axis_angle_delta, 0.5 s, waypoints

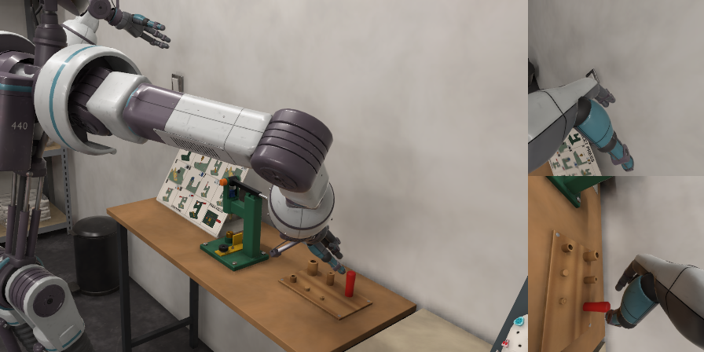R 521 -574 117, 42 -52 -74, 84 54 10, 31, tips 21 23 153, 21 93 155, 9 54 92. L 756 337 645, 48 -84 -27, -71 -55 44, 119, tips 21 14 152, 30 -130 154, 6 -130 154. Base. Camera -735 -1159 837, 78 53 -33, 57 -82 5

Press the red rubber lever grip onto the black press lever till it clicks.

right position: 0.6 -1.5 -2.3; rotation: 0.59 0.68 -0.44 2.4; gripper: 3.0; thumb: 0.0 0.0 0.0; index: 0.0 0.0 -0.1; middle: 0.0 0.0 0.0
left position: 0.0 0.0 0.0; thumb: 0.0 0.0 0.0; middle: 0.0 0.0 0.0
base: 0.0 0.0 0.0
